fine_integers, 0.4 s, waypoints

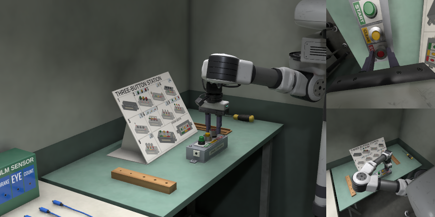R 595 7 83, 0 0 -100, 100 0 0, 34. Camera -208 1552 675, 54 -80 -28, -83 -56 -1
59522,686,8316,-22192,-22185,-27,3395

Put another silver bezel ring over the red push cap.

59537,689,7932,-22187,-22188,-23,1477
